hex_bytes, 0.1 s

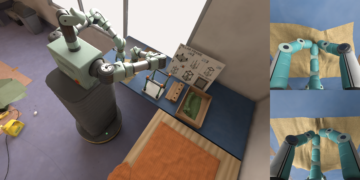R 61 1033 863, 0 100 0, -94 0 -35, 5, tips 0 -9 148, 16 9 147, 0 4 147. L -68 1032 967, 0 100 0, 16 0 99, 5, tips 0 14 145, 14 -8 144, 2 -1 144. Base. Camera 1875, 6 85 53, 100 -7 0

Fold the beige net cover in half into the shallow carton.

80D7FD814800800800E8A80078A80F8378267FF79E83B80C80B80881B800800800F1B8008628128467DA8137817B7821800800800
